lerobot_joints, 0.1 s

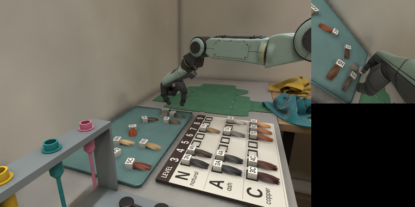R joints -47 15 76 2 -52 -31, 496 453 864, 27 -11 -96, 32 95 -2, 23, tips 20 27 149, 20 85 150, 8 53 89, -14 49 80. Torso joints 788. Base. Camera -369 423 1149, 94 12 -32, 12 -99 -3
{"j1.pos": -47.0, "j2.pos": 15.4, "j3.pos": 76.1, "j4.pos": 1.9, "j5.pos": -52.2, "j6.pos": -30.6, "grip.pos": 20, "thumb_x.pos": 19.5, "thumb_y.pos": 26.9, "thumb_z.pos": 148.8, "index_x.pos": 19.8, "index_y.pos": 85.1, "index_z.pos": 150.1, "middle_x.pos": 7.9, "middle_y.pos": 52.6, "middle_z.pos": 89.3, "ring_x.pos": -13.5, "ring_y.pos": 48.7, "ring_z.pos": 79.7, "t1.pos": 787.6, "forward.pos": 0.0, "left.pos": 0.0, "turn_left.pos": 0.0}

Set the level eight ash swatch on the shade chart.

{"j1.pos": -44.7, "j2.pos": 20.8, "j3.pos": 66.9, "j4.pos": 11.4, "j5.pos": -49.0, "j6.pos": -45.0, "grip.pos": 20, "thumb_x.pos": 19.6, "thumb_y.pos": 26.7, "thumb_z.pos": 148.8, "index_x.pos": 19.5, "index_y.pos": 84.7, "index_z.pos": 150.4, "middle_x.pos": 7.8, "middle_y.pos": 52.6, "middle_z.pos": 89.3, "ring_x.pos": -13.5, "ring_y.pos": 48.7, "ring_z.pos": 79.8, "t1.pos": 787.6, "forward.pos": 0.0, "left.pos": 0.0, "turn_left.pos": 0.0}
